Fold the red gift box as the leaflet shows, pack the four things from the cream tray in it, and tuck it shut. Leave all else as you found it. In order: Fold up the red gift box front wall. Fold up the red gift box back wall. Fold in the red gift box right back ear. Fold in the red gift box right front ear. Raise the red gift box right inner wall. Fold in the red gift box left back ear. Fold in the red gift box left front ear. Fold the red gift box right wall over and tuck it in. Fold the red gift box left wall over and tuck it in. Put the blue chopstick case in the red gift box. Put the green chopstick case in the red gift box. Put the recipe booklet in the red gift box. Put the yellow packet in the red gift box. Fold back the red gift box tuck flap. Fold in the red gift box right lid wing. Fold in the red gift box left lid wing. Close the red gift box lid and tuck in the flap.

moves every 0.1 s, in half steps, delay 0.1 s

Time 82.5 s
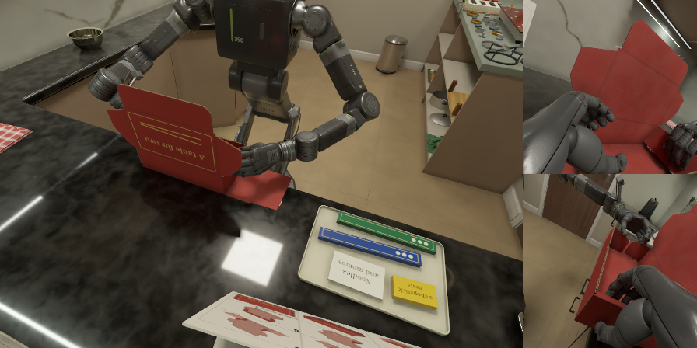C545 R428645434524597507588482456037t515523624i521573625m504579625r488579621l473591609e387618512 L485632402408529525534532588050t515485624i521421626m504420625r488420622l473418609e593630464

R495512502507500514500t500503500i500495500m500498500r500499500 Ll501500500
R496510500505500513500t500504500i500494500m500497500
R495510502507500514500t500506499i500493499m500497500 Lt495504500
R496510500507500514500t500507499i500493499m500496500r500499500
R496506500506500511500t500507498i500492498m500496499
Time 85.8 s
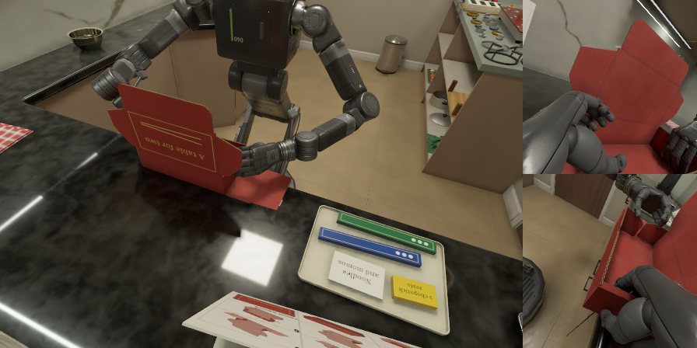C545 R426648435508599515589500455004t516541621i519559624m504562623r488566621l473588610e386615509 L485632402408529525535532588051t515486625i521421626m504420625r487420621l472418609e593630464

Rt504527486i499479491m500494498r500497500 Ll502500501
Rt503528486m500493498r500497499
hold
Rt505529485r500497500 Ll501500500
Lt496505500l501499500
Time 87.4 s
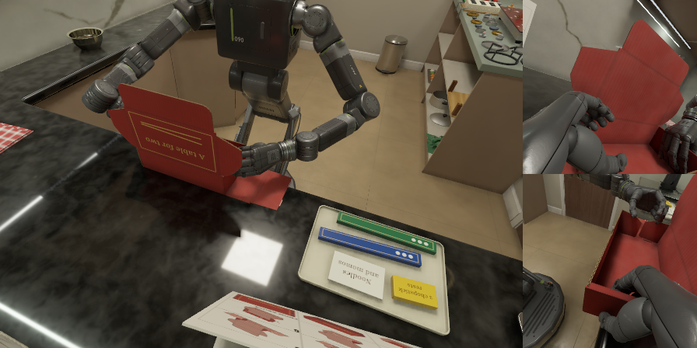C545 R426649434517592535590500457007t516537623i521556625m504560623r488561621l472588610e392613500 L485632402408529525534532588050t515485624i521421626m504420625r487420622l472418609e593630464

Rt500510497i499494498
R497520501510504498500l500502499 Lr498502500
R498516504507504499500t500509497i500495498m500501500 Ll502501500
R498514504 Lt495506500
hold
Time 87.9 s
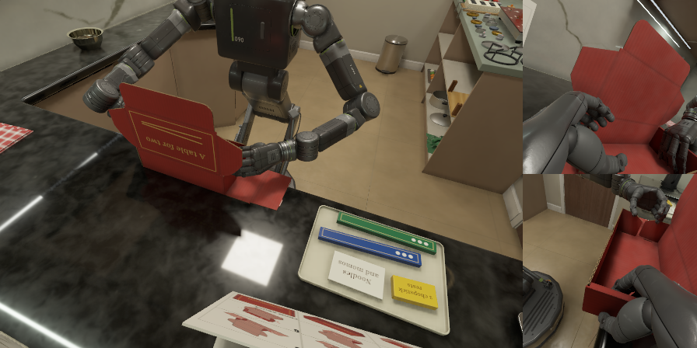C545 R426649434516593534590500456007t517537623i521556625m504561623r488561621l472587610e391614501 L485632402408529526534532588051t516486625i521421626m504420625r487421622l473419609e593630464

R499514502 Lr498501500
Lt494504499
Lt494505499i500499500r498500500l501499500
L494508498510502496500t494510499i500495500m500495500r498495500l500497501
L494496498526502489500t494511499r498494500l500496501
L496486498535502482500t495511499r498494500
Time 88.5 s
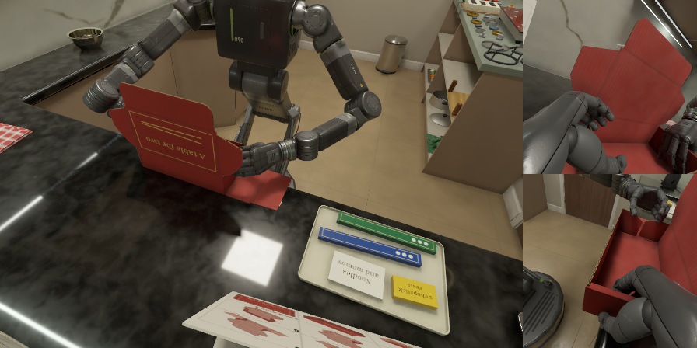C545 R426649434516593534590500456007t516537623i521556624m504562623r488561621l472586610e391614501 L485632402409530528536525590061t511493624i521417626m504417625r488418622l473415610e595625461

L503478499537500479500t500503499r497495499l498496500
L516472504530500474500t504496501l498496499e541370448
L530470512521500465500t505494501e541368463
L538468518514500460500r501500500l500498499e537388483
L540470519512502460500r502502501l502501500e526416494
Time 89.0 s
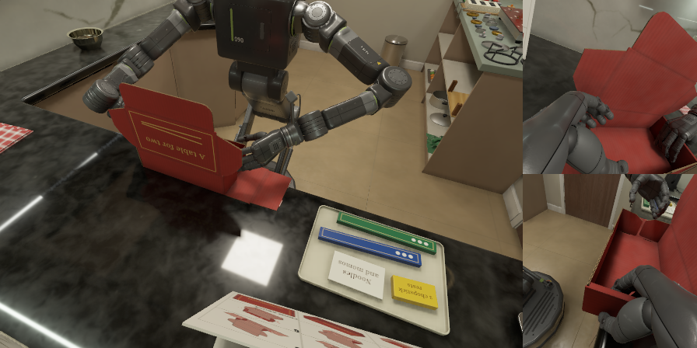C545 R426649434516593534590500456007t517537623i521556624m504562623r488561621l472586610e391614501 L490626404418545536538495592061t514492624i521416626m504416625r485413621l470410609e605596450

L538476513503502460500r502502501l502503500
L536482506492502462500
L533486503482502465500
L532488502480504466500
L532490502478504465500
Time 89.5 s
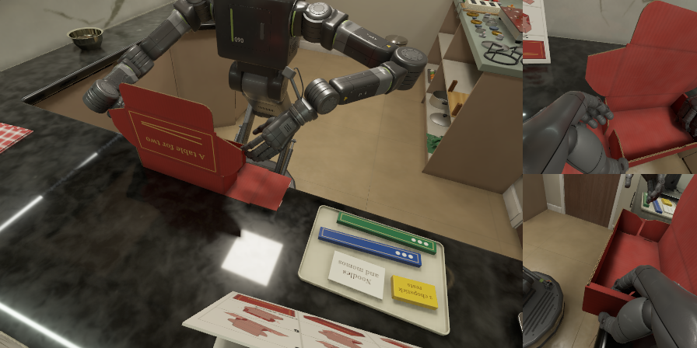C545 R426649434516593534590500456007t517537623i521556624m504562623r488561621l472587610e391614501 L501623406437571532536490593060t515491624i521416626m504416625r487415622l472413609e609585451

L532488502479504463500
L532488502480504464500
L532490502480504466500
L529498503475502470500
L525508502470496479500
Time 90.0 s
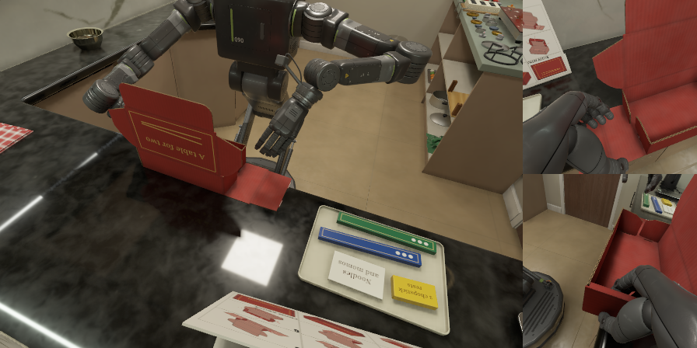C545 R426649434516593534590500456007t517537623i521556624m504562623r488561621l472587610e391614501 L510621406462591517537498593060t515491624i521416626m504416625r487415622l472413609e610581452

L522520500463492489500
L517526501460492497500
L515528500460492498500
Rt501509497 L513528499460492498500
L515528500460490498500
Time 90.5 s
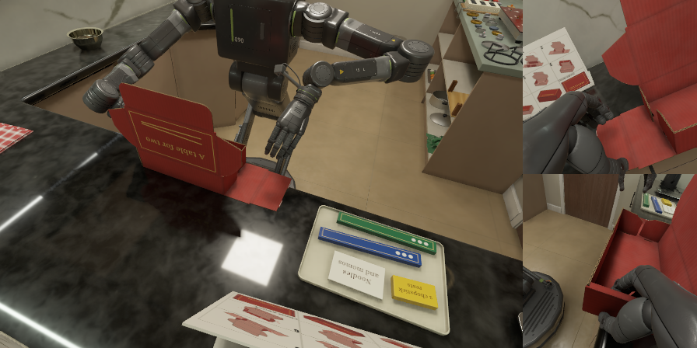C545 R426649434516593534590500456007t517537623i521556624m504562623r488561621l472587610e391614501 L516627405467593484530527591060t515491624i521416626m504416625r487415622l472413609e615584457

L515528500460490498500
L515528500460490498500
L514528497460492498500
L514530497459492500500
L514530497459492500500e493530501
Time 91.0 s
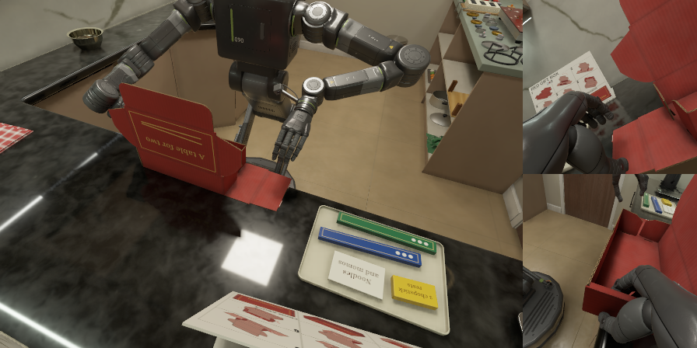C545 R426649434516593534590500456007t517537623i521556625m504562623r488561621l472587610e391614501 L521635404470581451523557579060t515491624i521416626m504416625r487415622l472413609e616590461

L513530499460492498500e488534497
L514530497460490498500e484540496
L512546496464492498500e480550496
L508566492470494499500e473558493
L501570492481496499500e473552493
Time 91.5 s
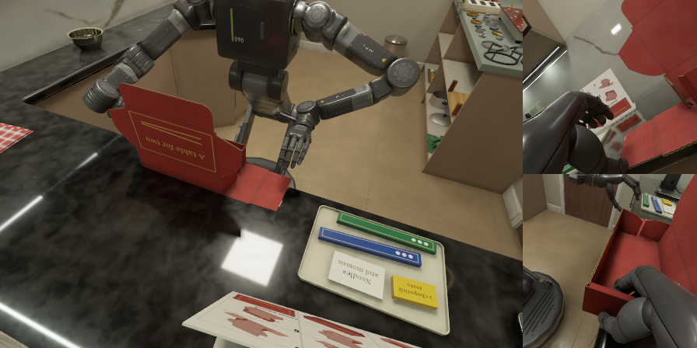C545 R426649434516593534590500456007t517537623i521556625m504562623r488561621l472587610e391614501 L525645402474562426519579559060t515491624i521416626m504416625r487415622l472413609e612601460

L498556495e478538495
L491536481e480524492
L482524460500500500500e476518484
L482488456
L493448471503500499500
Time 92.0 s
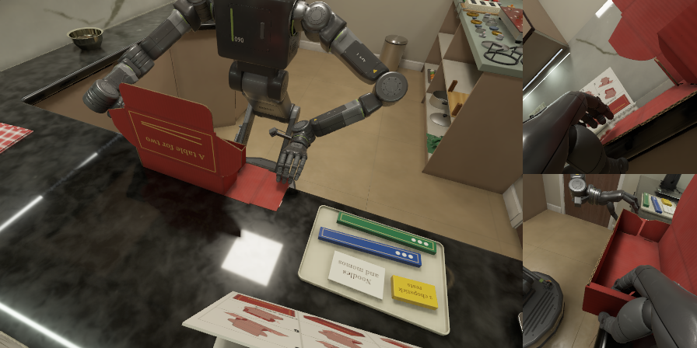C545 R426649434516593534590500456007t517537623i521556625m504562623r488561621l472588610e391614501 L522652395475559423518581556060t515491624i521416626m504416625r487415622l472413609e607607457

L496418488505500498500
L492410494508500497500
L480412496512500496500
L468414500518500494500
Rr500501501 L456420506523500492500e486470470
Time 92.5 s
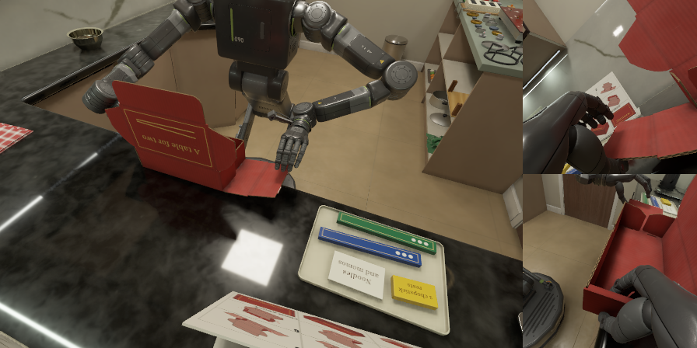C545 R426649434517592535590500456007t517537623i521556624m504562623r488560620l472588610e391614501 L519633394477566429520575563061t515491624i521416626m504416625r487415622l472413609e610597456

Rr500502501 L443428511525500491500e470478457
Rr500503502 L433438516527500492500t501499500e452490448
Ri499496499 L425448519525500493500e436498441
Rr499504502 L422464522525500493500t502498500e425500436
L416474526525500493500r501502500e412500435
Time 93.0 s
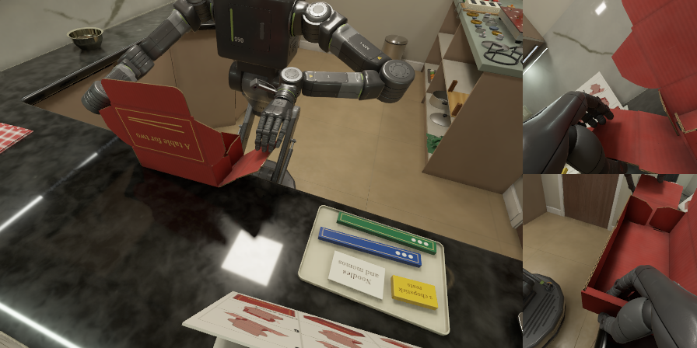C545 R426649434518592535589500455008t517536623i521556625m504562623r488559619l473588609e392614501 L504619398482581444525559577063t512493624i521416626m504416625r487412622l472413609e598595443

Ri500495498 L433484520520500493500i500501500m500501500r501500500l500502500
Ri500493498 L463492511t502491500i500504500m500502500r500501500l501500500
Rt500507498i500491497r500503502 Lt501500500i500499500m501500500r500501500l500499500
Rt499506498 Lt500502500i500499500m500499500r500502500l500499500
Li500498500
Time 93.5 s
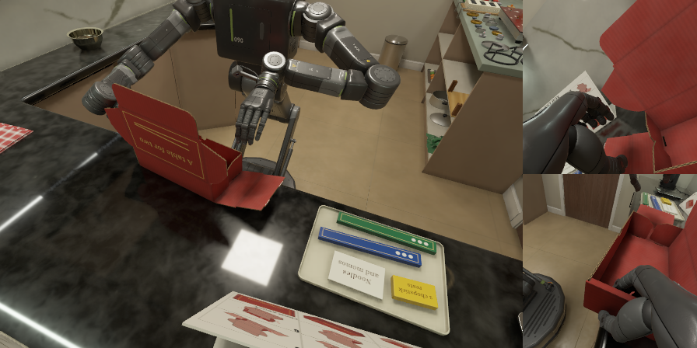C545 R426649434517592536590500456007t518538622i521558625m504562623r488559620l472588609e392614500 L495617401484586451527551582058t515489624i521416626m504416625r488414622l472413609e588595437

L500500500
hold
L508504492505508498500
L522510479514520493500
L535512469517528490500
L540514467519532491500
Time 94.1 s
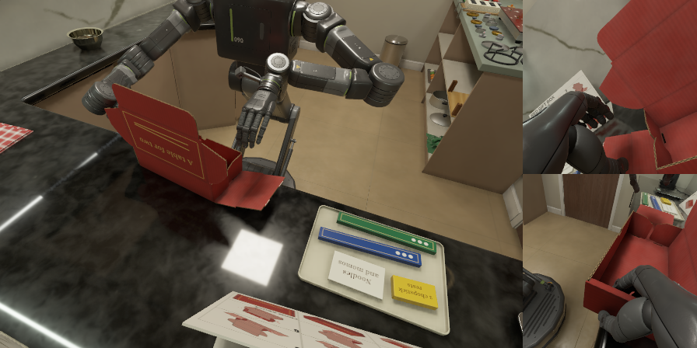C545 R426649434518592536590500456007t518538622i521558625m504562623r488559620l472589609e392614500 L498619399484589458535545582060t515491624i521416626m504416625r488415622l472413609e596591441

L538516466520532489500
L538514466520532489500
L535514467519532491500
L536514465517532490500
L530516469511534494500
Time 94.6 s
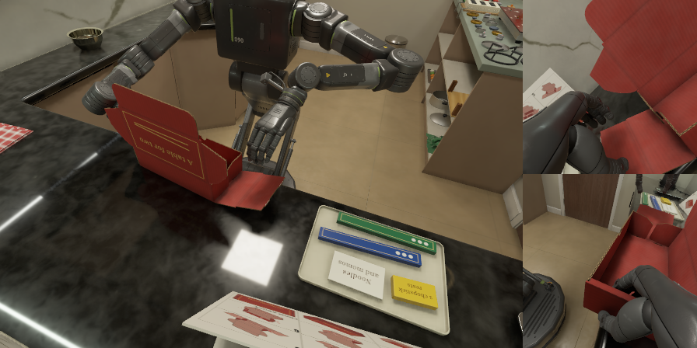C545 R426649434517592536590500455007t518538622i521558625m504562623r488559620l472589609e392614500 L508623390483596478561528575060t515491624i521416626m504416625r488415622l472413609e605584447

L523516475504536502500
Rt498507498i499491497r499504502 L517516481499538508500
L515518480496538509500
L515518480496538509500
L513516479494536508500
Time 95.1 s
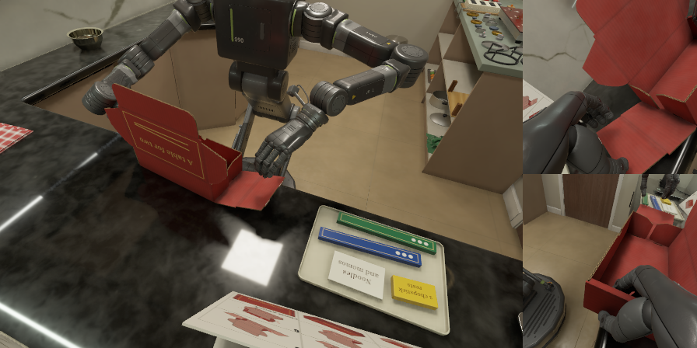C545 R426649434517592536590500455007t518538623i520558625m504562623r488559620l472589609e392614500 L513628384475596486580528553060t515491624i521416626m504416625r488415622l472413609e607584449

L513516479494538508500
L513516479494538508500e481526488
L512516481496538509500e475528483
L512516481494538508500e469530481
L503530482494534508500e462536478
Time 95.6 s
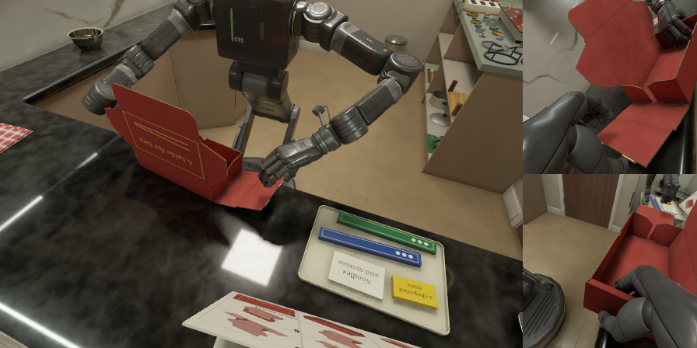C545 R426649434518592536590500455007t517538623i520558625m504562623r488559620l472589609e392614500 L517632378464593493590536524060t515491624i521416626m504416625r488415622l472413609e602591445

L487552484495524507500
L476552495498514504500
L474528505
L476490512
Rt497507498i500490497 L472464516500500496500
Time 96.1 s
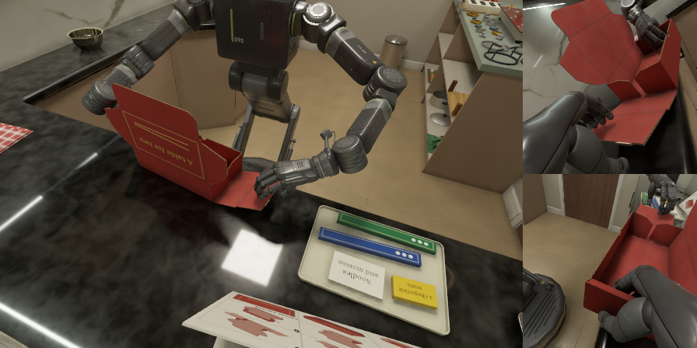C545 R426649434518592536590500455007t517538623i520558625m504562623r488559620l472589609e392614500 L513641376459591497591541509060t515491624i521416626m504416625r488415622l472413609e595597442

L469448517500500494500
L465442518499500491500
L463446521501500492500
L460448523501500492500e496468490
L457454525501500492500e492470488
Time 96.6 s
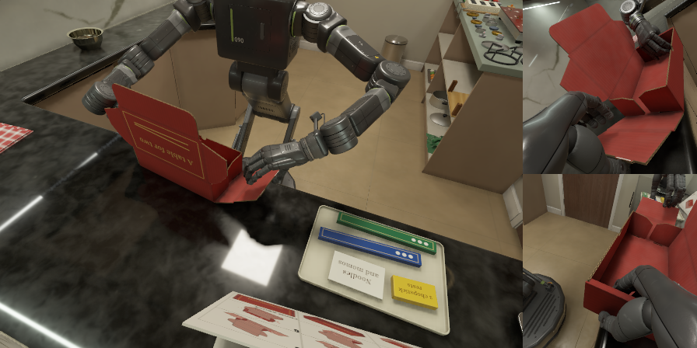C545 R427649434518592536589500455007t517538623i521557625m504562623r488559620l472589609e392614500 L506629381465594497593535509060t515491624i521416626m504416625r488415622l472413609e595590440

L453458526499500491500t500499500e486470486
L449462529500500489500e481474483
Rt498508497i500490496r500505503 L445466529501500487500e475472481
L444474531502500484500e468472478
L441478532501500481500e459468474
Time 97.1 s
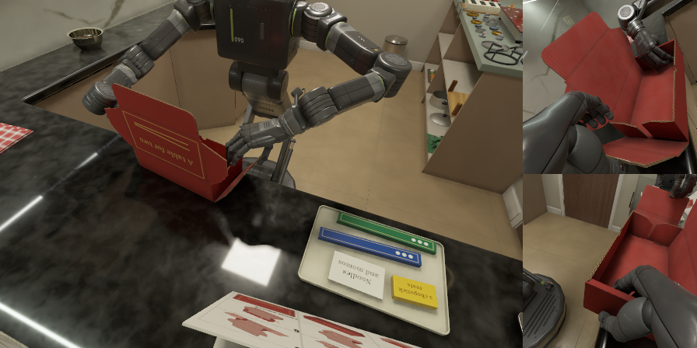C545 R427649434518592536589500455007t517537623i521557625m504562623r488559620l472589609e392614500 L494620387474597497596526510060t515491624i521416626m504416625r488415622l472413609e589583435

L439484533502500479500e452468474
L439488533502500479500
L454494527502500484500t501498500
L477496514
R498510506503500499500 L518502492500500506500
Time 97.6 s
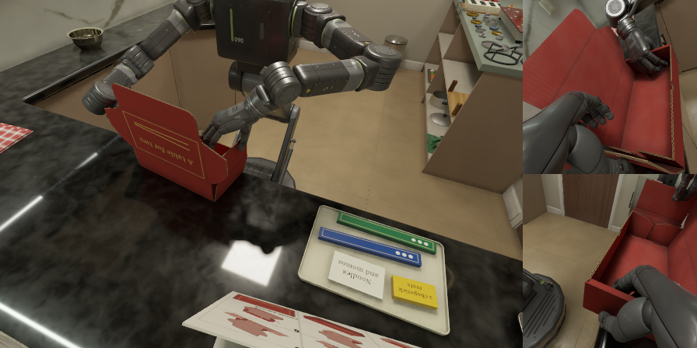C545 R426649434518592536589500455007t517537623i521557625m504562623r488559620l472589609e392614500 L482618394490599499599510510060t514491624i521416626m504416625r488415622l472413609e579577430

L563508468497500523500
L596512455497498527500
L606510457498498521500e572524541
L604506467497496512500
L604502474498496506500t500501500
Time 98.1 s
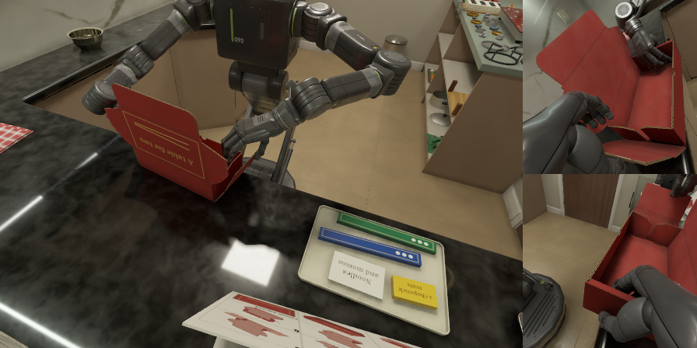C545 R426649434518592535589500455007t517537623i521557625m504562623r488559620l472589609e392614501 L500620386474597498596526511059t515490624i521416626m504416625r488415622l472413609e595583438

L607504482497496497500
L609504489495496491500
Rt499508497 L607508497493496486500
L608508501494496484500
L579506502495496487500e536484534
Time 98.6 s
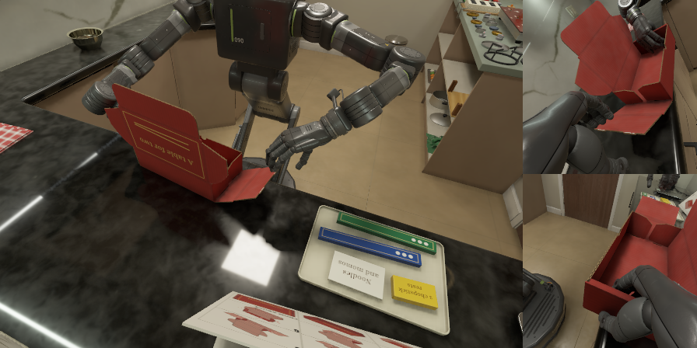C545 R426649434518592535589500455007t517537623i521557625m504562623r488559620l472589609e392614500 L527622382479597492597522513060t515491624i521416626m504416625r488415622l472413609e607582449

L539502501
L506498502499500497500
hold
hold
hold
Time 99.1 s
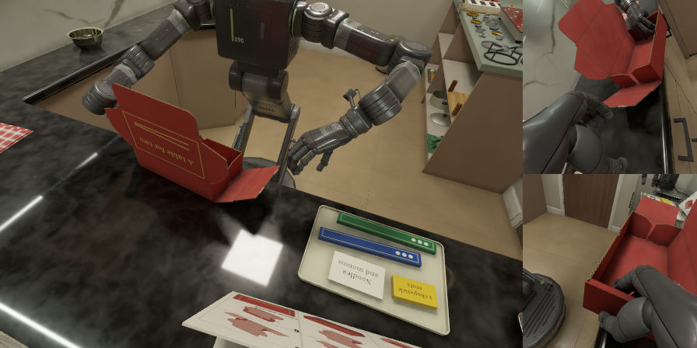C545 R426649434518592535590500455007t517537623i521557625m504562623r488559620l472589609e392614501 L535623382483598490597518514060t515491624i521416626m504416625r488415622l472413609e610581451

hold
L497496503
L498494506
hold
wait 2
Rt500509497i499489496 L497536503498500510500t500503500i500496500m500497500r500497500l500497500
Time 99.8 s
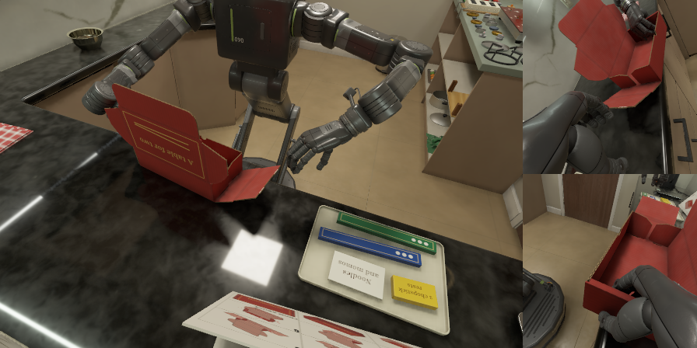C545 R426649434518592535589500455007t517537623i521557625m504562623r488559620l472589609e392614501 L535622382483598490597518514060t515491624i521416626m504416625r488415622l472413609e610581451

L496574505498500521500t500506500i500494500m500494500r500494500l501497500
L498598506497500527500
L494592504496500526500l500497499
L471574501495500522500
L448552500498502516500
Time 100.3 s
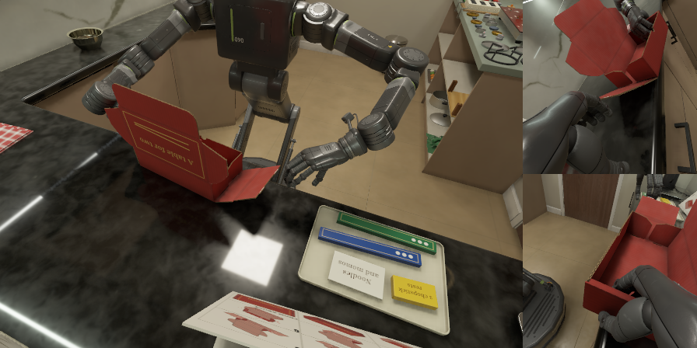C545 R426649434518592535589500455007t517537623i521557625m504562623r488559620l472589609e392614501 L534641383466593488593535513071t515496624i521410626m504410625r488409622l473409608e610590453

L444502505498506506500e480508481
L454460511499508497500
L461434516499512491500
L461436521500514489500
L457438519498514488500
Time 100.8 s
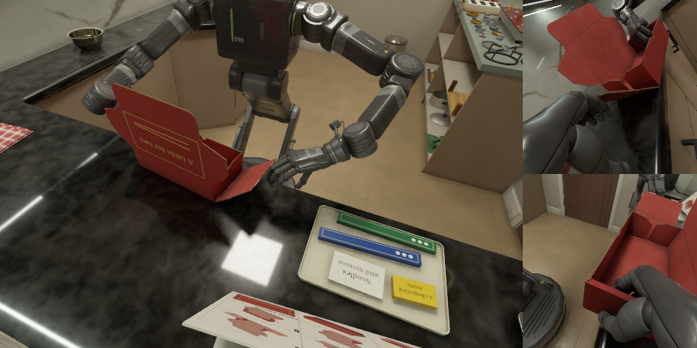C545 R426649434518592535590500455007t517537623i521557625m504562623r488559620l472589609e392614500 L522637385464593490593537507071t515496624i521410626m504410625r488409622l472407608e606589449

L452442521498516488500
L447448523498518488500i500499500
L442454526498518488500
L438462529498518490500e465482468
L434468529499520491500e463482469
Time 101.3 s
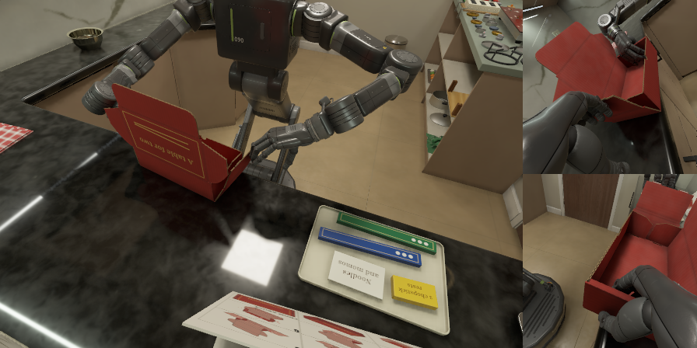C545 R426649434518592535590500455007t517537623i521557625m504562623r488559620l472589609e392614501 L510624390472596493596527492072t515497624i521410626m504410625r488409622l472407608e599584442

L434480529500518494500
L431490530502516496500
L435504532504516502500
L438518529508516508500
L446536525511516511500
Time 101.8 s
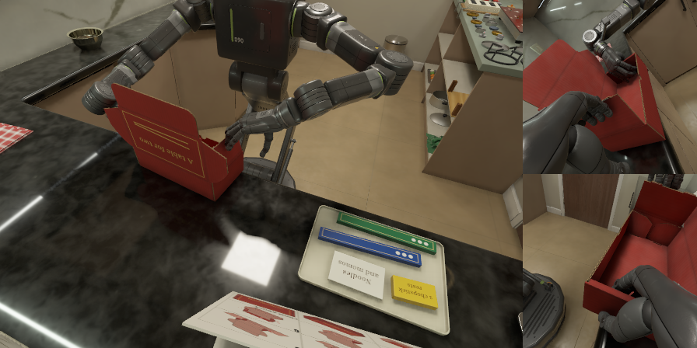C545 R426649434518592535589500455007t517537623i521557625m504562623r488559620l472589609e392614501 L493623398473596500594526477070t515497624i521413626m504410625r488409622l472407608e589585435

L453550519514516514500
L464560503514514519500i500495499
L474562489513512521500e457552493
L485542489509508515500i500497499
L493518495i500500501
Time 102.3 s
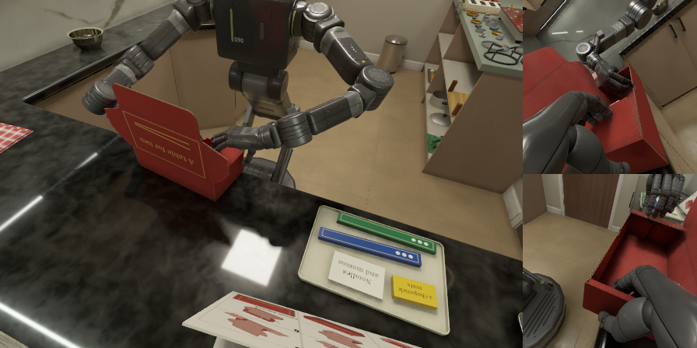C545 R426649434518592535590500455007t517537623i521557625m504562623r488559620l472589609e392614500 L484635399461591513586541471073t515497624i521408625m504409625r488409622l472407608e579596433

Li500501500
L499500502i500502500
hold
L498500504t500494500i500505500m500505500r500505500l500508501
L499502508502500496500i500507500
L498504510m500505500r500505500l500507501
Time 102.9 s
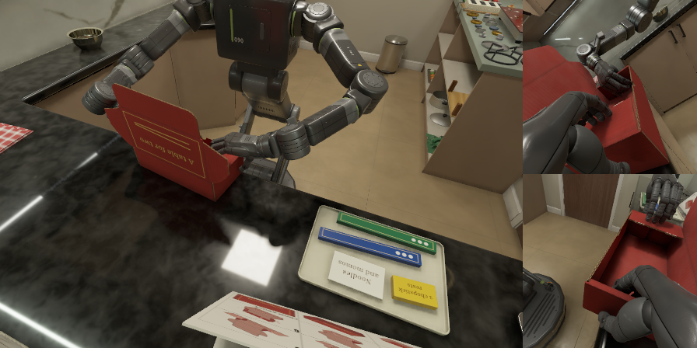C545 R426649434518592535590500456007t517537623i521557625m504562623r488559620l472589609e392614500 L484636400461591515586542471065t515493624i521414625m504411625r488413622l472414609e579597433

L497506507504500495500t500495500i500506500m500505500r500505500l500506500
L496506505504502495500t500495500i500506500m500505500r500505500l500505500
L497506503505504493500t500495500i500506500m500505500r500505500l500505500
L497506501505504493500t500496500i500500501m500499500r500505500l500505500
L499508502505502493500t500501500i500498500m500498500r500505500l500505500
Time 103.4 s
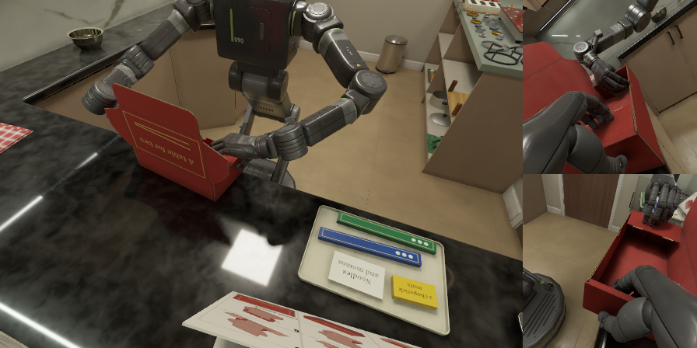C545 R426649434518592535590500456007t517537623i521557625m504562623r488559620l472589609e392614500 L483638401464592518587540470054t515487624i521420625m504416625r488419622l472421609e577597433

L499510502504504491500t501494500i500504500m500502500r500501500l500499500
L501512503503508488500
L502512505502510486500t500494500r500501500
Rt501509497 L504516506500510485500t500494500i500504500m500504500l500501500
L504518506501510483500i500505500l500503500
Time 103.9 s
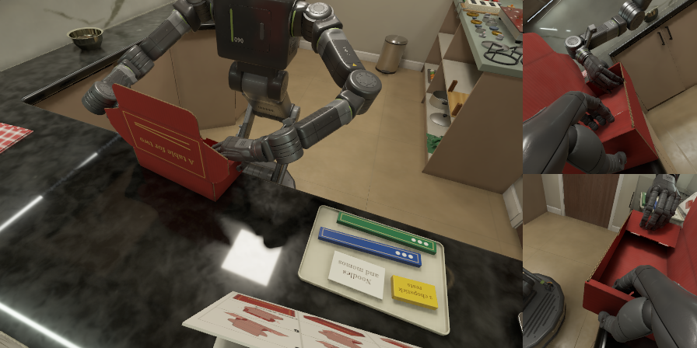C545 R426649434518592535590500456007t517537623i521557625m504562623r488559620l472589609e392614500 L485641401475594522589532466046t515481624i521423625m504418625r487420622l472422609e572596431

L504516506501508483500t501496500i500505500m500504500
L504516506501506483500t501496499i500506499m500503500r500503500l500503500
L505516504498506484500t500496499i500506499m500503500l500503500
L506516502498504484500t500496499m500503499r500503499l500503500
L504514502497502486500t500496500m500502500r500501500
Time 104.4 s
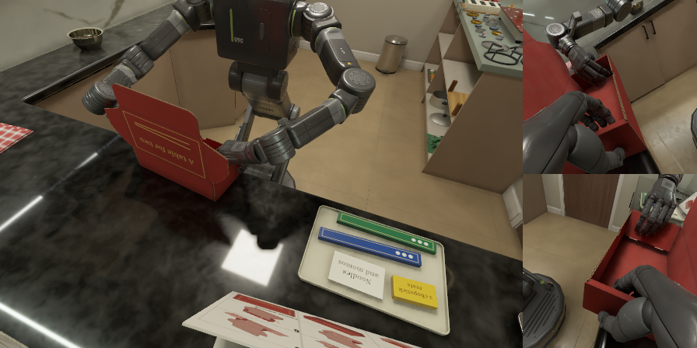C545 R426649434518592535590500456007t517537623i521557625m504562623r489559620l472589609e392614500 L486645402489597523590519461035t515476624i520428625m504423625r487423622l472427609e568594429

L504512502495502485500t500496500i500504500m500502500r500501500
L504512502494500484500t500496499i500505500m500502500
L504510500493500486500t500495499i500506500m500503500r500501500
L503508499495500487500t500494499i500506499m500504500r500502500e494484498
L503506499495500487500t500494499i500506499m500504500l500501500
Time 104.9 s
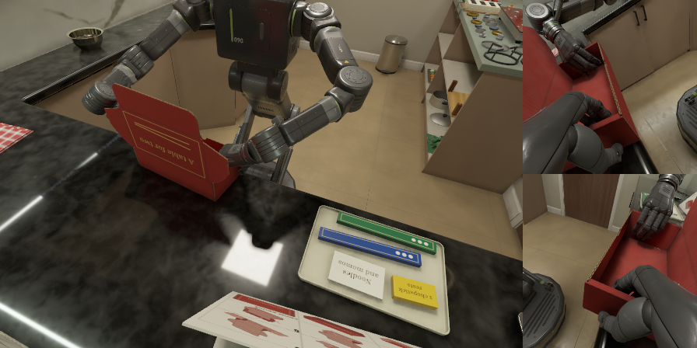C545 R426649434518592535590500456007t517537623i521557625m504562623r488559620l472589609e392614500 L487648401501598519591507460025t516469623i521431625m504427625r487424622l472427609e566592428

L504506500495500487500t500493498i500508498m500504499r500502500
Lt500493498i500509498m500504499r500502500
L505506498498500495500t501492498i500510498
Lt501491497m500504499r500502500l500501500
Lt501490497i499511498m500505499
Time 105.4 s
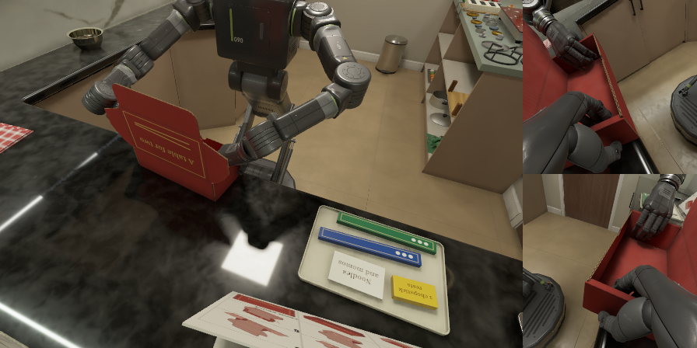C545 R426649434518592535590500456007t517537623i521557625m504562623r488559620l472589609e392614500 L487648401506598516591501460023t516468623i521431625m504428625r487426622l472428609e564590428

Lt501489497r500503499
Lt501488496i499512497l500502500
Lt501487496i499513497m500505499
Lt501486495m500506499
Lt501485495i500513497
Lt502484494i500514496
Lt502483494m500506498l501502500
Lt502482493i499515496m500507498
Lt502481493r500503500
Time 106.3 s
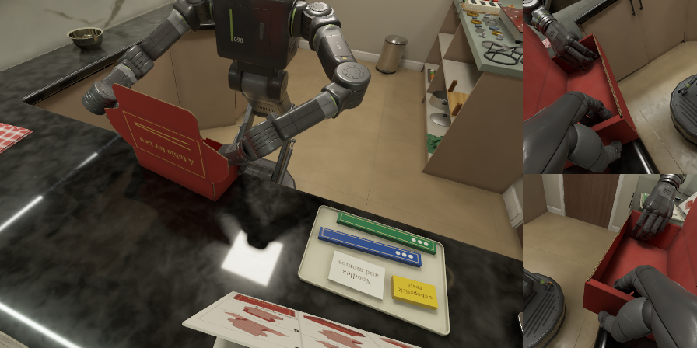C545 R426649434518592535590500456007t517537623i521557625m504562623r488559620l472589609e392614500 L487648401506598516591501459022t516467623i521432625m504429625r487427621l473429609e564590428

Lt502480492i499516496l500502500
hold
Lt502478491i499517495m501508498r500504499
hold
Lt503476490i499518495
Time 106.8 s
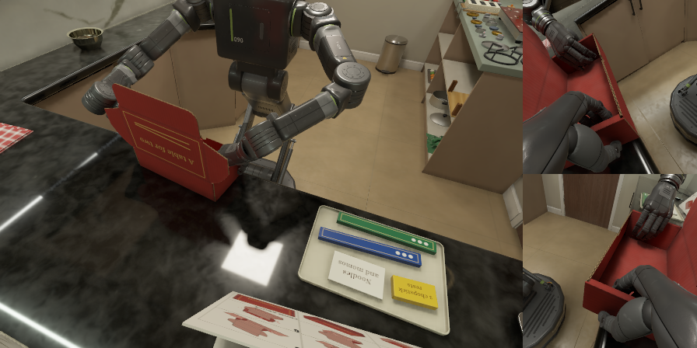C545 R426649434518592535590500456007t517537623i521557625m504562623r488559620l472589609e392614500 L487648401506598516591501459021t516467622i521432625m504429625r487428621l472429609e564590428

hold
Lt503475489i499519494m500508498l500502500
L504506500t503472487i499521493m500510497r501504500l500502500
hold
Lt504471486i500521493r500504500l500503499
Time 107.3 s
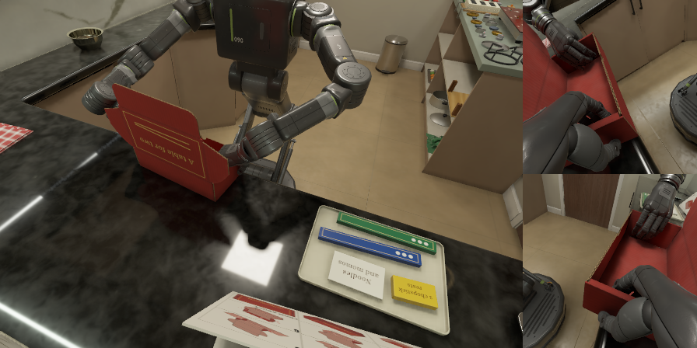C545 R426649434518592535590500456007t517537623i521557625m504562623r488559620l472589609e392614500 L488648401507598516591500460013t516463622i520437624m504434624r488431621l473431609e565590428

Lt504471486m500508498r500504499
Lt504472486i500518494r500504499l500502500
Lt503473486i499518494m500505499r500504499
Li498519493m500506499l500502500
Lt503472485m500507498r500502500
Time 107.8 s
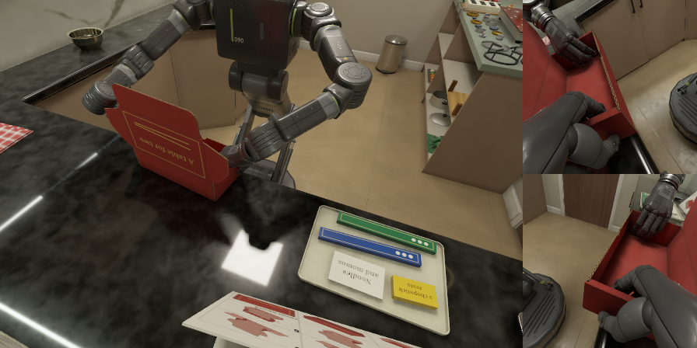C545 R426649434517592535590500456007t517537623i521557625m504562623r488559620l472589609e392614500 L489648401507598516592500460004t516459621i521441624m504439623r488436620l473434609e565590428

Lt504471484i499520492r500502500l500502500
hold
hold
L493504501513500495500t504473487i500518493m500505499r500502500l500502500
L494506500524500488500t502479491i500514495m500503500r500501500l500501500
L493512497532500485500t502484494i500511496m500501500
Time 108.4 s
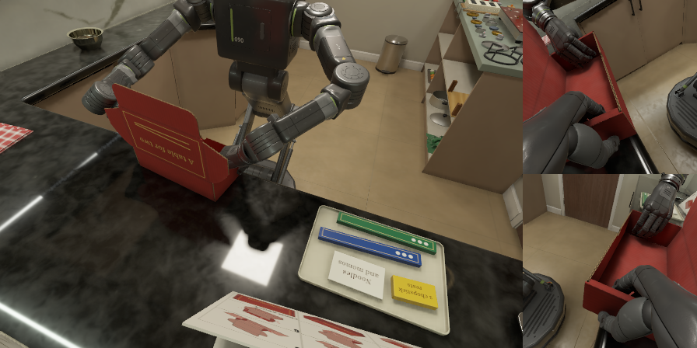C545 R426649434517592535590500455007t517537623i521557625m504562623r488559620l472589609e392614500 L489648401511597524592500460004t516460622i520442625m504439624r488437621l473436609e560590427

L493518497534500486500t501486495i501510497
L494522500526500489500t500489496i500508497m501500500
L497530503516498492500t500488495m500501499l500501500
Lt500488496i500505498
Lt500488496
